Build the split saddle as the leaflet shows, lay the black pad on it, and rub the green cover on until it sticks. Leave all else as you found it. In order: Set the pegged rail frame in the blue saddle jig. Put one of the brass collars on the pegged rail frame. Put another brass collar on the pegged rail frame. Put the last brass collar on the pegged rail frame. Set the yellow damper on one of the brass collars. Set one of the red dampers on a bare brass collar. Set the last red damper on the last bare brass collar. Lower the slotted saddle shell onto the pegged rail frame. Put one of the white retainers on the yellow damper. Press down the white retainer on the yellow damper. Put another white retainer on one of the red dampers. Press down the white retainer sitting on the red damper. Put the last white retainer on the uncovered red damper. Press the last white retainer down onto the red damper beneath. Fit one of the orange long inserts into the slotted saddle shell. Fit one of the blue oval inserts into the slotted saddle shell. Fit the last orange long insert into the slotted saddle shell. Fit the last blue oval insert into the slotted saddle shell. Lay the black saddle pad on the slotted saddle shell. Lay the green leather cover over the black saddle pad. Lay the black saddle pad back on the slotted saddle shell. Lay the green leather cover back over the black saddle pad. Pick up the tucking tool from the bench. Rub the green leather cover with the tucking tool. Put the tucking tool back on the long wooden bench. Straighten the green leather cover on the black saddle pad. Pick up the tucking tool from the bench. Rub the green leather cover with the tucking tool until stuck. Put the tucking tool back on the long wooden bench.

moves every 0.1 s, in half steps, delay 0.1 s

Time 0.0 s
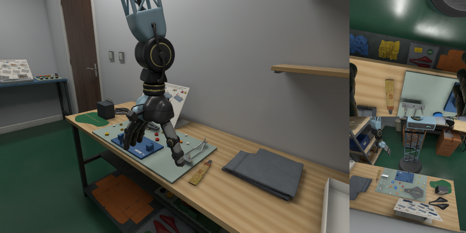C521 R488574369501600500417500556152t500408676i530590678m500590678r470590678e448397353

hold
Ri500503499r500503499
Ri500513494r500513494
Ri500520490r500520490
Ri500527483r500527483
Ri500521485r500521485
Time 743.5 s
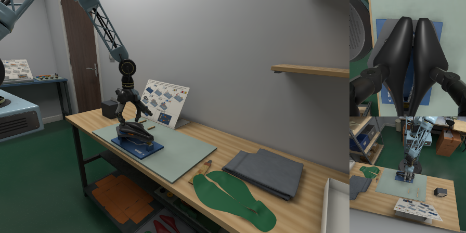C521 R444592474500600500566500575062t500459676i530625657m500545679r470625657e385425450

hold
R502498501m500497500
hold
hold
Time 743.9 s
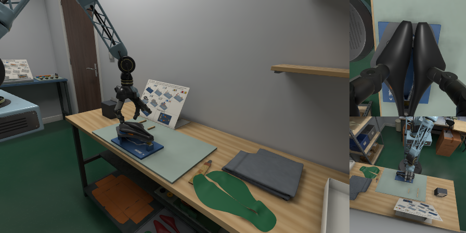C521 R443590474500600500566500575058t500459676i530625657m500540679r470625657e384424449

R502502504
R507502507500498500500
R512502510501498498500
R515502514
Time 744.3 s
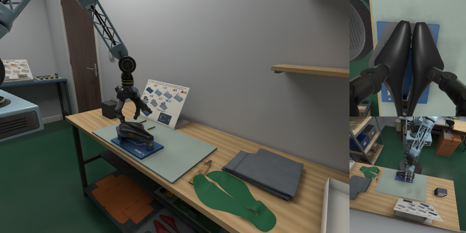C521 R444590475500600500566500576058t500459676i530625657m500540679r470625657e385425450

R517506518504500498500
R519510522505500496500
R516514515
R510520511504500498500
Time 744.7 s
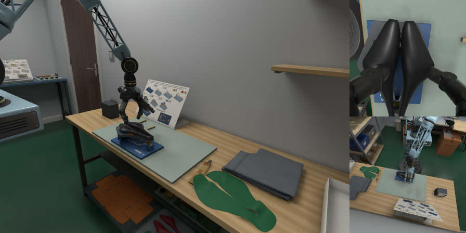C521 R448592479502600502565497576058t500459676i530625657m500540679r470625657e387427452

R504520505
R500516500
R497510498500500500500
R497506498
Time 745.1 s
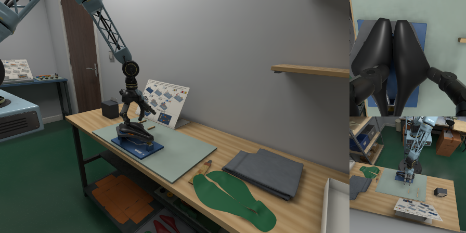C521 R449596480503600503565496576057t500459676i530625657m500540679r470625657e390429453

R498504496
Rt500498500
hold
Rt500497501
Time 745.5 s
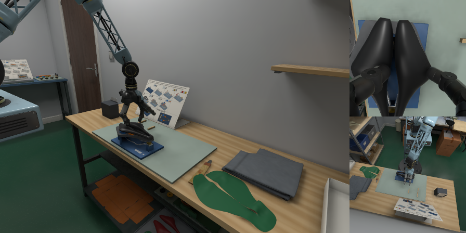C521 R449596480503600503565496576056t500460675i530625657m500540679r470625657e390429453

Rt500496501
hold
R496502495t500495501
R494502494
R493502493
R492502490
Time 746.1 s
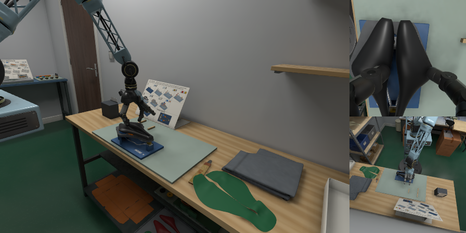C521 R448596479503600503565496576056t500460675i530625657m500540679r470625657e390428452

R490502489t500494501
R492502490
R494502494t500493501e494500501
R497498498
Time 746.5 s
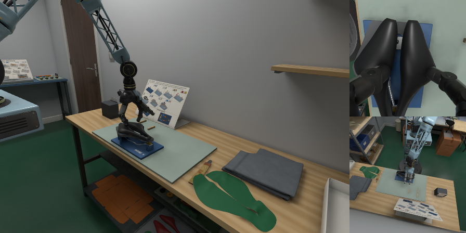C521 R447595478502600503565496576056t500461675i530625657m500540679r470625657e389428452

R498492499t500492501
R500482500
R502470501t500497501
R502474501t500503500
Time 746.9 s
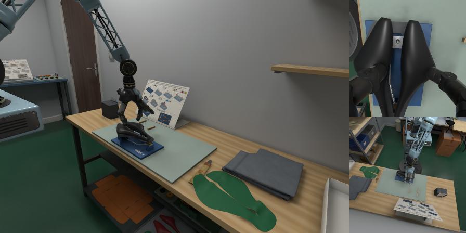C521 R447591478503600503565496575063t500454676i530625657m500540679r470625657e387426450

R500488500t500505499
hold
hold
R501500498
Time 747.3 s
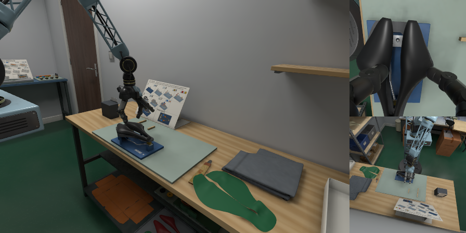C521 R447590478503600503565496575059t500458676i530625657m500540679r470625657e386425449

R508500491
R516500482501500498500
R522500473
R523500467503500499500
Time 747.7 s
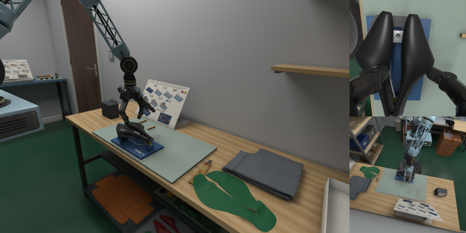C521 R450590475504600504565495575059t500458676i530625657m500540679r470625657e389424448

R527502461503500499500
R533502455502500497500
R540502447502500497500
R544502442504500498500e546492465
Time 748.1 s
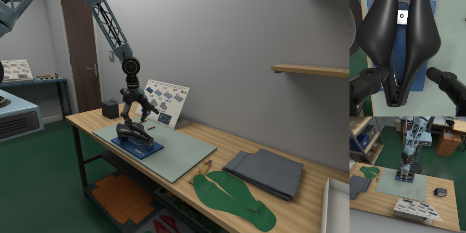C521 R457591465505600506565492576059t500458676i530625657m500540679r470625657e397422442

R546502435505502496500
R547504433505500496500
R540512438505500496500
R537520445505500496500e564502455
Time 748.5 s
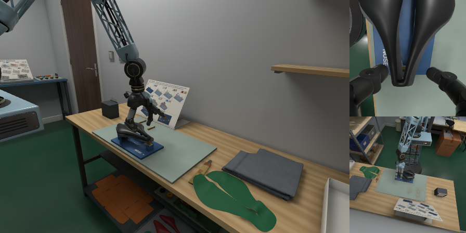C521 R467592451508599509565488575059t500458676i530625657m500540679r470625657e409421432

R528528456505500496500e562508461
R519534470505500496500e562512461
R512530484e551514468
R510522495e535512482
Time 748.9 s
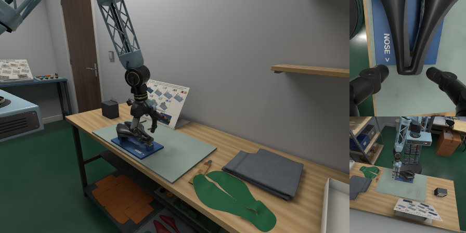C521 R471599444510599512565484575058t500458676i530625657m500540679r470625657e421423424

R507512504e519510496
R507508507e508508503
R509502508e502506508
R508500510e498504511
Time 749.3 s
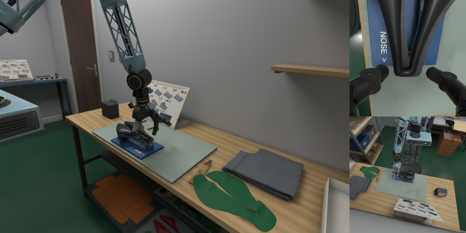C521 R473600445510599512565484575058t500458676i530625657m500540679r470625657e424425425

R509500513e498504511
R510500511e496504510
R508498510e496504510
R505500508e497502508
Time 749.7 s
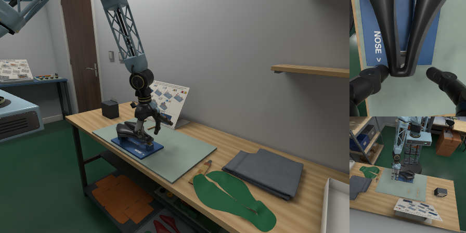C521 R475600448510599512565484575058t500458676i530625657m500540679r470625657e423426427

R504500505501500498500e500502504
R503500499
R497496493
R493490489
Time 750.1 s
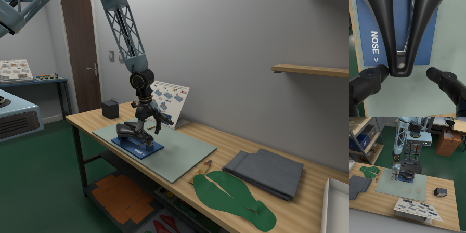C521 R475600448511599512564484575058t500458676i530625657m500540679r470625657e423426427

R498476485498500503500
R505466482494500506500
R504476490
hold
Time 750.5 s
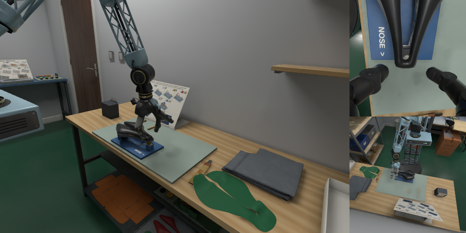C521 R475595445509599510565487575058t500458676i530625657m500540679r470625657e417423429

R501500498
hold
hold
hold
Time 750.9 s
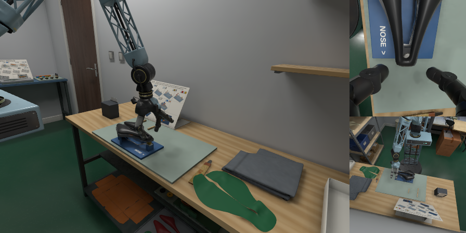C521 R475595445508599510565487575058t500458676i530625657m500540679r470625657e417423429

R512498489499504502500t500503500m500496499
R522496476499508502500t500507500m500494499
R529494469499512502500t500505501
R532494468497512501500t500505500m500495500
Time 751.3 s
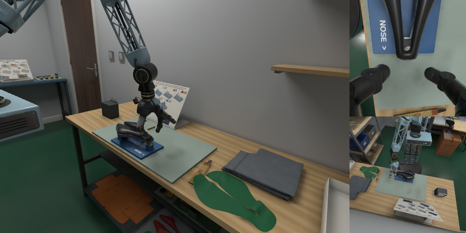C521 R479594440508599509569488572049t500463676i530625657m500535678r470625657e418424429

R533494467496512502500t500505500m500496500
R534494465498514503500t500501500m500500501
R540492459498516503500t500507498i500497502m500491498r500498502e510512506
R545492455496518502500t500501500i500500501m500499500r500499500
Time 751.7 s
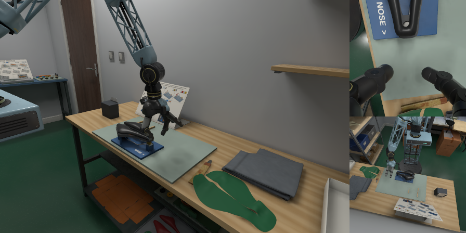C521 R487593432507600506576491564042t500466676i530624657m500531678r470625657e421426430

R550494451496520502500t500504499m500495499
R555494447496522502500t500500501i500502499m500502501r500502498
R564496441498526503500r500503497
R564498444498530503500r500503497
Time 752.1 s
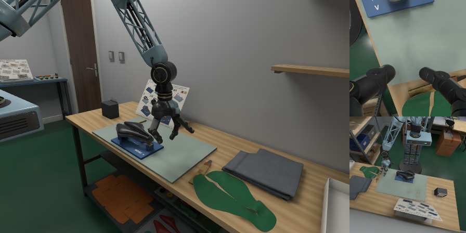C521 R499591421505600503586494551038t500468676i530625656m500529678r470621660e426430430

R557502451498526503500r500505496e534532510
R546502461498522503500r500503497
R539502468499520502500
R540504466499518502500r500505496
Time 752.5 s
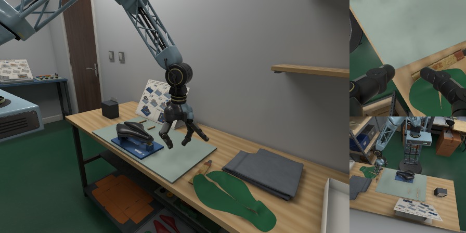C521 R509592412503600501594497534039t500468676i530625657m500530678r470620661e433436431

R542504463499520502500r500505496
R543506466499520502500
R543504466499522502500
R544506464499522502500
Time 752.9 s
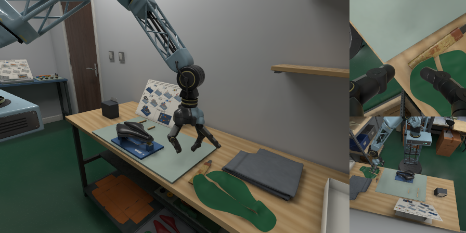C521 R519593404501600500598499519039t500468676i530625657m500530678r470624658e440442430

R546506465500522500500e532534499
R546508465500522500500
R546508465500524500500
R545508462499524502500
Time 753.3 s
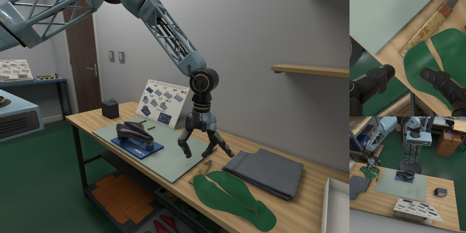C521 R528594396500600500600500502039t500468676i530625657m500530678r470624657e447450429

R545508462499522502500
R546508465500522500500
R545510462500524500500
R545510462500524500500
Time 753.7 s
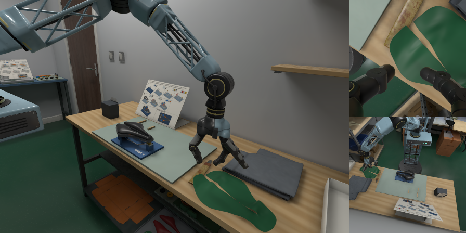C521 R538596388498600500599502485039t500468676i530625657m500530678r470624657e455457426

R544510464501522498500e530536486
R543508466501520498500
R543508466500520500500
R544512464500522500500
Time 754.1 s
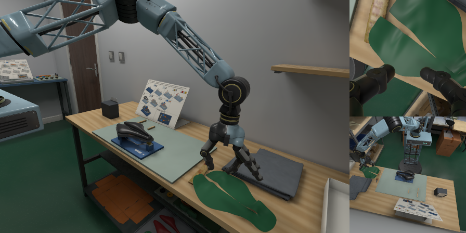C521 R548598381498600500595502469039t500468676i530625657m500530678r470624657e462465422

R555516454499526497500
R563520445499530497500
R563524445499530497500
R558526449501528498500e537564464
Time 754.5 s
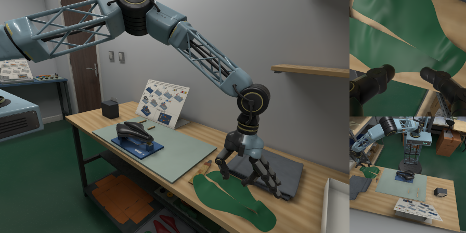C521 R560603370498600500586502449039t500468676i530625657m500530678r470624657e470477414

R548526457501524498500e531558465
R542528463499520497500
R536526469499518497500
R530526472498516499500
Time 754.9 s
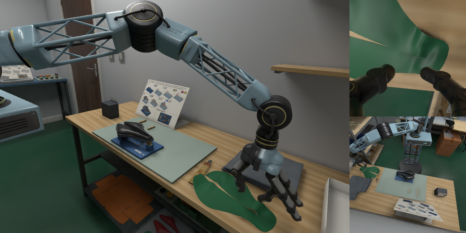C521 R570608362499600501577501436039t500468676i530625657m500530678r470624657e477488406

R527524477500512500500
R523522479501510498500
R519522481501510498500
R518520483499508497500
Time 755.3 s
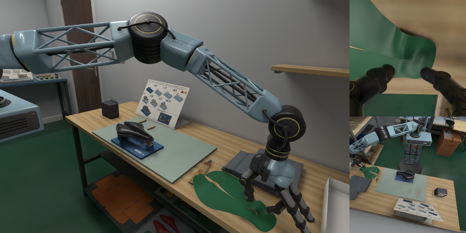C521 R575613357498600501571502430039t500468676i530625657m500530678r470624657e480496400

R511514490
R504504498501502498500
hold
R498498499
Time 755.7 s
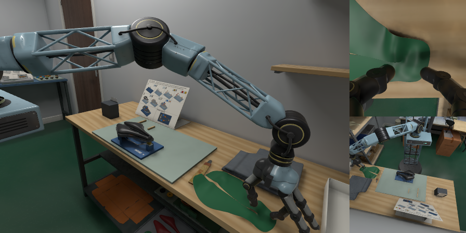C521 R576615356499600501569501428039t500468676i530625657m500530678r470624657e481498398

R500500500
R500510504498502499500
R500522507
R497526508498502499500
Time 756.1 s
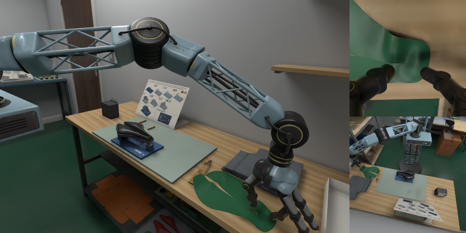C521 R576617356500600500569500427039t500468676i530625657m500530678r470624657e481499399

R498524503
R499522502498500499500
R500518500
R499512502
